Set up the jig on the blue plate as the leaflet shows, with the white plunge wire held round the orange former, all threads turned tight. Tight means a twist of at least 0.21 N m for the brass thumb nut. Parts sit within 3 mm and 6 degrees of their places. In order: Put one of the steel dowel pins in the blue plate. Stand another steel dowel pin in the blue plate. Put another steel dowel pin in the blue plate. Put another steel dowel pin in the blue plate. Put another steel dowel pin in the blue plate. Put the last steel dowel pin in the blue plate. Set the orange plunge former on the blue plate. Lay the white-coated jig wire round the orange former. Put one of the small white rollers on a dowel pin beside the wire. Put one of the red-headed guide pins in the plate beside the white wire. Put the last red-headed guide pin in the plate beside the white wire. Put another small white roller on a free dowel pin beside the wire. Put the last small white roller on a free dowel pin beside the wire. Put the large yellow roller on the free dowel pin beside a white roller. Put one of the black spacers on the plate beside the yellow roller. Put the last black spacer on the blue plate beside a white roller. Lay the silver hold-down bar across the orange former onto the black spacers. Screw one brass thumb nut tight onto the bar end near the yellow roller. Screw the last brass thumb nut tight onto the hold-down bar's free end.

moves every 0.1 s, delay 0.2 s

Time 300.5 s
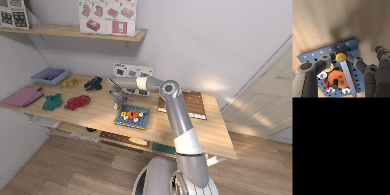C546 R448671388502600503553496584029t500472675i530600674m500524678r470599675e532583341

R501500500500466500500i500515490m500502500r500516489e505501501
R501499499500464500500i500511491r500513490
R501500499500464500500i500508493r500509493
R500500500500465500500i500505495r500506495e503503502
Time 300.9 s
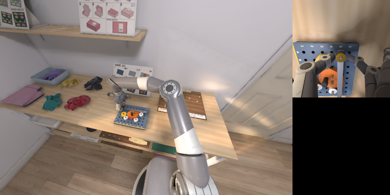C546 R448671388500600504503496600032t500471675i530620661m500527678r470620661e533583341

R500500501500474500500
R500500500500489500500r500501499
R500499499500498500500i500501499
hold
